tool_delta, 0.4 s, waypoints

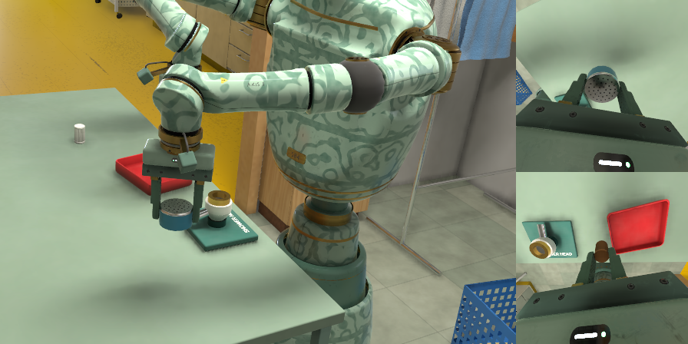R -102 574 1347, 0 100 -2, -67 1 74, 24. L -74 572 1013, 1 100 0, -100 1 1, 55. Camera 722, 5 43 90, 99 -11 0

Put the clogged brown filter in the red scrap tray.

R493575529499499500476 L500500500500500500490
